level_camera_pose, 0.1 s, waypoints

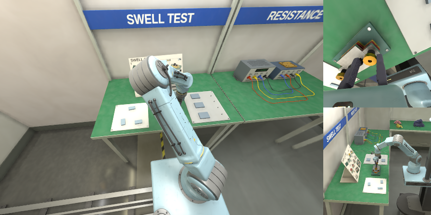R 126 558 509, 1 100 1, 94 0 -34, 40. Base. Head -8 50. Camera 635, 0 76 65, 100 0 0
R531639377501600501594500466040 B500500500 E500500

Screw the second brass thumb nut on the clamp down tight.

R533639378500600501600500501040 E499500
